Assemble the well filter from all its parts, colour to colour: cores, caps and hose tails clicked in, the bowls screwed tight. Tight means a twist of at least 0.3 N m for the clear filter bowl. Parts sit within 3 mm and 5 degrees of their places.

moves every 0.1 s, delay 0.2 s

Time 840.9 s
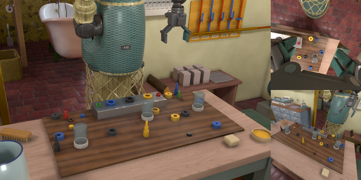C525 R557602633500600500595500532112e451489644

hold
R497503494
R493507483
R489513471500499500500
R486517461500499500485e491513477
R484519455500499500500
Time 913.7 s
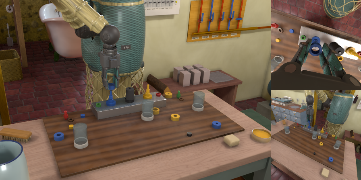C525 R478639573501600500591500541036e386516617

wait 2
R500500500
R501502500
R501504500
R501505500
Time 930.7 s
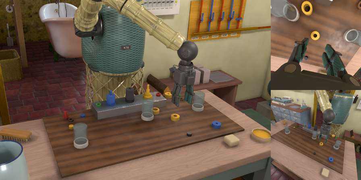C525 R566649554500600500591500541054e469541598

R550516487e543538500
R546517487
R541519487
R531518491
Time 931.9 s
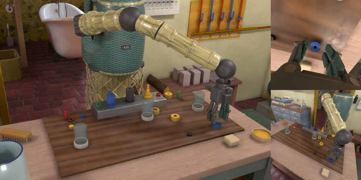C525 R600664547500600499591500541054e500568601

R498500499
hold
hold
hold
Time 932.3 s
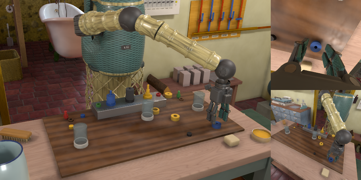C525 R600664546500600499591500541054e499568601

R501508500
R501515500
R501516501
R501512500
R500506501
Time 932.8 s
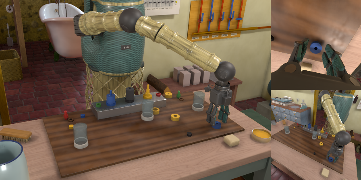C525 R600669546500600499591500541054e500571601

hold
R500500500
R500500500500499500476
hold
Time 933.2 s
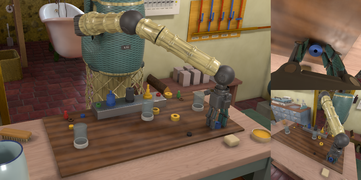C525 R600671546500600499591500541054e500572601

hold
hold
hold
hold
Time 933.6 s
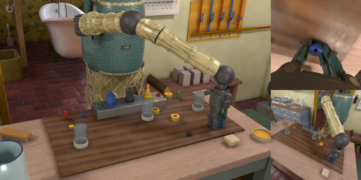C525 R600671546500600499591500542035e500572601

R500500500500500500494
hold
hold
R494490502e490491497
R486480504
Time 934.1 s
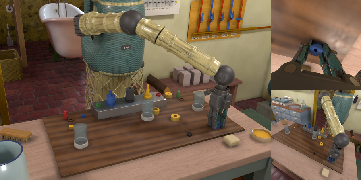C525 R600671546500600499591500542035e500572601

R472474507
R461475511
R455477512
R453479512501501500500e455462497
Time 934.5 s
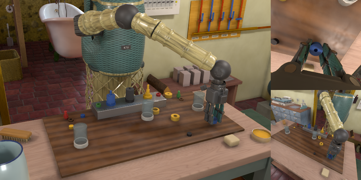C525 R589661549501600498591500542035e488557599

R452481513e454466498
R452482513e455469500
R452483513
R451484513
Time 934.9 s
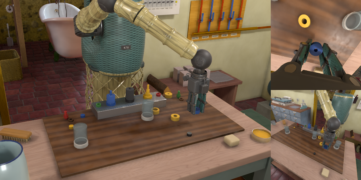C525 R570654553501600498591500541035e468541597

R451485513
R451486513e456477507
R450486513e454480507
R450487513
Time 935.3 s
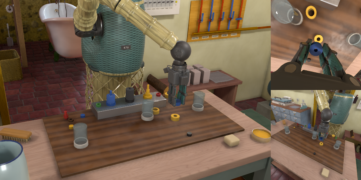C525 R546646558501600498591500541035e449529600

R450487513
R451487513e455484513
R451488513e454487513
R450489513
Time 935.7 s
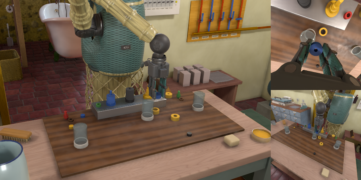C525 R526641563501600498591500542035e428520604

R450489513
R450490513e453492517
R450493513501500501500
R450496513
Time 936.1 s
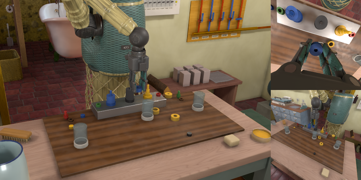C525 R501636568501600498591500541035e407515611

R454499512e459499517
R462503510e465503513
R475511506e481504506
R487516502
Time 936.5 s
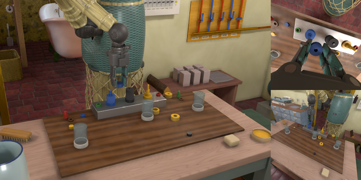C525 R483635572501600499591499542035e389514618

R496510500
R499503501
hold
hold
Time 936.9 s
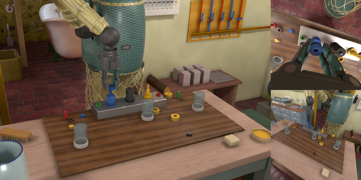C525 R478640573500600499591500542035e388515617

hold
R501501499
R501503499
R501504499
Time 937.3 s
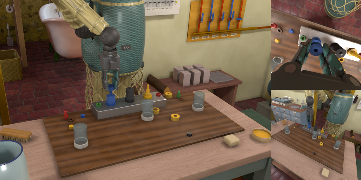C525 R478640573500600499591500541035e388515617

R501505500
R500505501
R500505501
R500506500
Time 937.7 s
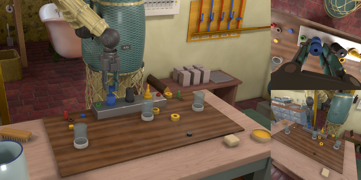C525 R478642573500600499591500541035e389516617

R500506500
R500506500
R500505501
R500505501
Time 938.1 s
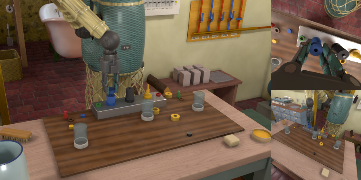C525 R478645573500600499591500541035e390517615

R500505500
R500506500
R500505501
R500503501
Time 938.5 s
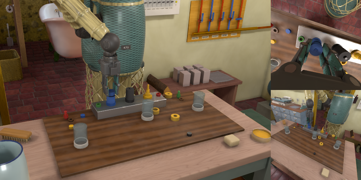C525 R478647573500600499591500541035e391517614

hold
hold
R500501500500500500516
hold
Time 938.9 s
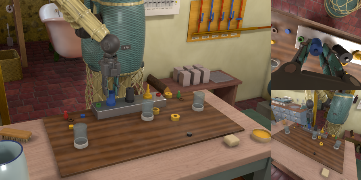C525 R478648573500600499591500541035e391517614

hold
hold
hold
hold
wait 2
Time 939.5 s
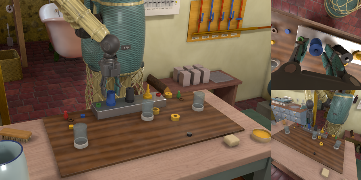C525 R478648573500600499591500541051e391517614

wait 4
R501500501
Re496503499
hold
hold
hold
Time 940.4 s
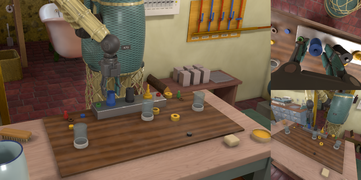C525 R478648573500600499591500541051e390518614

R501489501
R502479500
R506473499
R512475497500500500507
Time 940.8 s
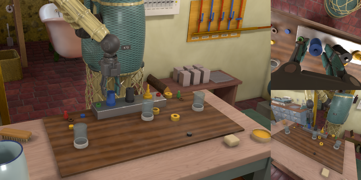C525 R478645573500600499591500541051e389516616

R525484493e515498495
R536494489500500500512
R542504487
R545510486
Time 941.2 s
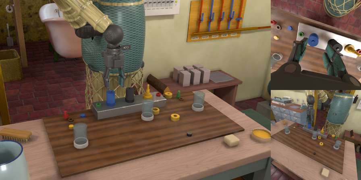C525 R486636571500600499591500542062e396514615

R545513487e541511478
R544514487
R540514488
R536512490
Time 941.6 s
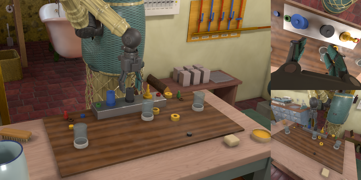C525 R508641565500600499591500541067e416518607

R528509492
R520506494e516509492
R510504497
R502501499
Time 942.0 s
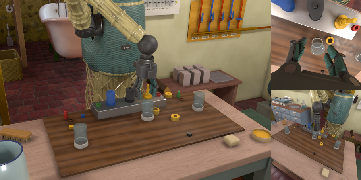C525 R522646562500600499591500541067e429522602

hold
hold
R500508500
R500516500
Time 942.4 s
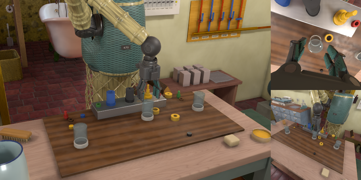C525 R522646562501600499591500541067e429523602

R500520500
R500521500
R500517501
R501512501
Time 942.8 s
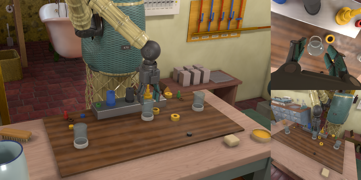C525 R522654562501600499591500541067e432526600

Re499505496
R500501500
hold
R500500501500500500478
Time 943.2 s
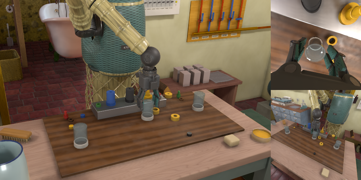C525 R522657562501600499591500542067e432528599

hold
hold
hold
hold
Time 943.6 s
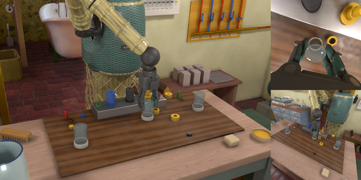C525 R522657562501600499591500542053e432528599

hold
R497494498500500500490
R492490496
R484492494
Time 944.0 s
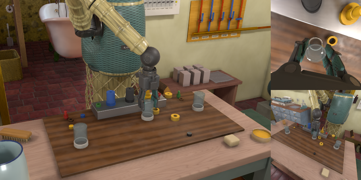C525 R521656561501600499591500541053e432527599

R479498492
R483503493
R489506496
hold
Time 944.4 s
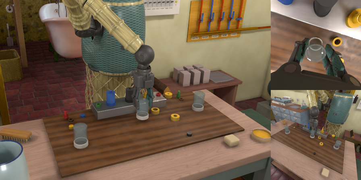C525 R514656558501600499591499542053e425527599

hold
R500499500
hold
R500500500
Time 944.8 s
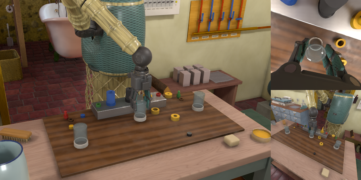C525 R513656558501600499591500542053e425527599

hold
hold
R500502501
R500503500
R500503500
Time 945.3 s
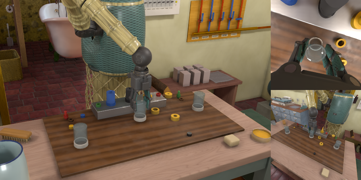C525 R513657558501600499591500542053e425527599

hold
R500499500
hold
hold
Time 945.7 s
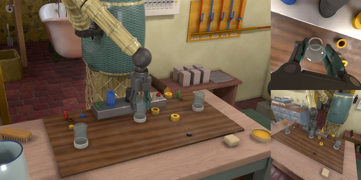C525 R513657558501600499591500542053e425527599

R501500501
hold
hold
R500499500500500500514
hold
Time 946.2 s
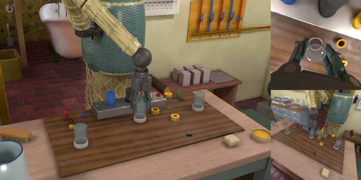C525 R513657558501600499591500542053e426527599

R500500500
hold
hold
hold
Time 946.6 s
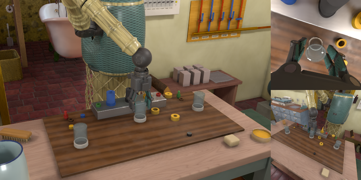C525 R513657558501600499591500542067e425527599

R500488501
R501477501
R503470502
R507470505500500500496e495489509
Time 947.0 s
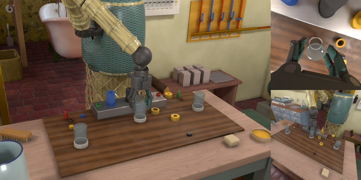C525 R513653558501600499591500541067e424525600

R518475512
R529481519500500500490
R534489523
R532499522e525497502
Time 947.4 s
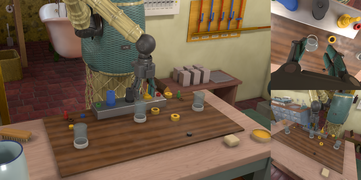C525 R520642563501600499591499541056e427519605

R525516517e524506495
R518532512e525512491
R512541507e523516488
R507541504500500500497e519517488
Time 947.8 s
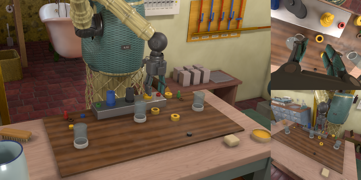C525 R532650572500600499591500541057e438520604

R503533503
R500523501
R500511501
hold
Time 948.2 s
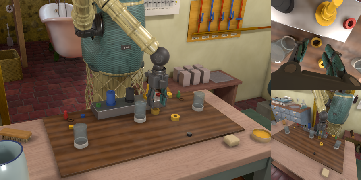C525 R533663573500600499591500541054e446527600

R500499500
hold
hold
hold
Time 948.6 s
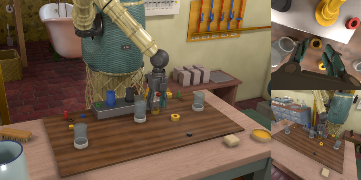C525 R533664573500600499591500541054e446527600

R500508500
R500515500
R500516500
R500513501
R500507501
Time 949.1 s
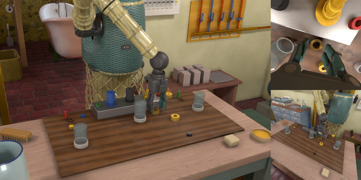C525 R533668573501600499591500542054e448529599

hold
hold
R500499500500500500478
hold
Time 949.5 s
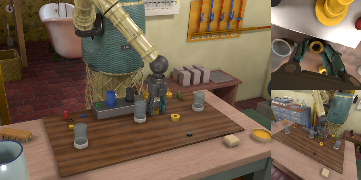C525 R533670573501600499591500541054e449530599

hold
hold
hold
hold
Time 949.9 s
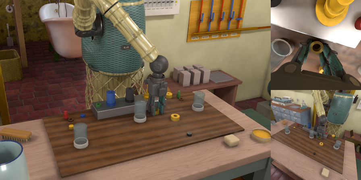C525 R533670573501600499591500541036e449530599

R500488500500500500494e492497501
R500473500
R500459501
R500450502e481479514
R499446503e478478515
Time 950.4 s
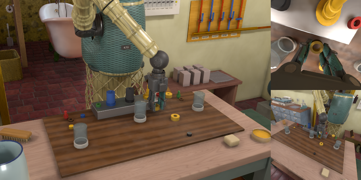C525 R533660573501600499591500541036e445525602

R498447504e479478516
R497451507501500500500
R496458511
R493474517
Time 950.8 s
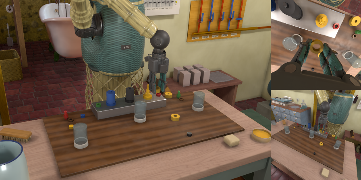C525 R532636575501600499591500542036e435515609

R490492523e488489511
R487508529e491492508
R486519532e495494507
R490521524e500498503
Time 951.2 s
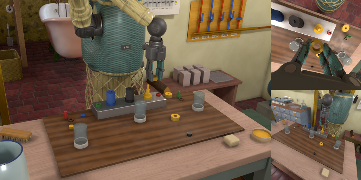C525 R527631584501600499591500541036e430509614

R495519513e504502498
R498512505
hold
hold
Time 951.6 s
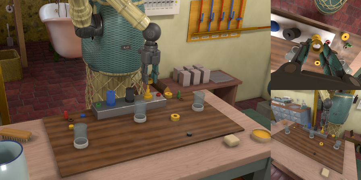C525 R524639591501600500591500541036e430509615

hold
hold
R500502500
R500503500
